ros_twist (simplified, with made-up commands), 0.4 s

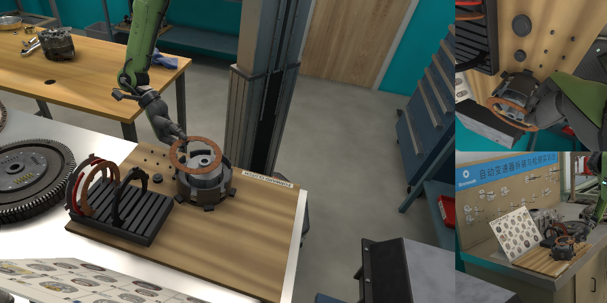R 67 -465 125, 96 27 5, 5 1 -100, 0, tips 15 40 125, 23 53 126, 7 53 124, -10 43 56. Base. Camera 594 -754 617, -57 49 -66, 60 80 7

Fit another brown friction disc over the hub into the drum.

twist: {linear: {x: -0.002, y: 0.012, z: -0.018}, angular: {x: 0.02, y: -0.07, z: -0.07}}
gripper: {position: 0.000}
thumb: {thumb_x: 0.000, thumb_y: 0.000, thumb_z: 0.000}
index: {index_x: 0.000, index_y: 0.000, index_z: 0.000}
middle: {middle_x: 0.000, middle_y: 0.000, middle_z: 0.000}
ring: {ring_x: 0.000, ring_y: 0.000, ring_z: 0.000}
cmd_vel: {linear: {x: 0.000, y: 0.000}, angular: {z: 0.000}}
